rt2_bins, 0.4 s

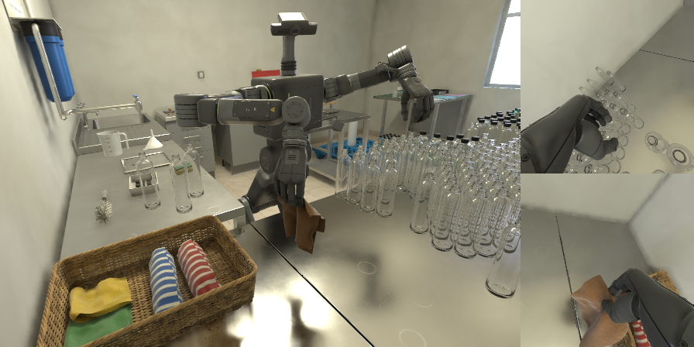R 474 -370 266, -8 18 -98, 59 -78 -19, 0, tips 15 46 122, 17 58 126, 4 54 124, -13 50 122, -27 52 109. L 442 180 393, 0 0 -100, -96 27 0, 30, tips 15 -24 125, 21 -69 125, 4 -69 125, -13 -70 122, -28 -72 110. Base. Camera 944 -806 604, -77 52 -38, 57 82 -4

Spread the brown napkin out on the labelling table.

0 112 75 131 135 128 111 255 128 128 128 128 128 128 128 128 128 128 128 128 128 128 128 128 128 128 128 128 128 174 128 128 128 128 128 128 128 128 128 128 128 128 128 128 128 128 128 128
